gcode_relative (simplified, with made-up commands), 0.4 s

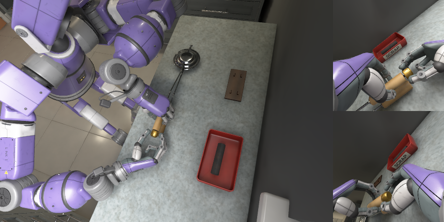R 498 -75 66, -24 97 -1, 94 23 -24, 28, tips 15 25 124, 24 68 125, 7 69 125, -10 40 66. L 487 -17 71, 0 -1 -100, -99 -14 0, 19, tips 15 -28 124, 21 -61 125, 4 -61 125, -13 -59 121. Base. Camera 714 -174 633, -35 30 -89, 84 52 -16

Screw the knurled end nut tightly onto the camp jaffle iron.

T1 G91 G1 X0.5 Y-0.5 Z0.3 A0.5 B-2.0 C-0.4 S27.3
T1 M100 (thumb) 0.0 2.3 -0.5
T1 M100 (index) -0.4 -1.4 0.3
T1 M100 (middle) 0.0 -2.0 -0.2
T2 G91 G1 X0.0 Y0.0 Z0.0 A0.0 B0.0 C0.0 S3.8
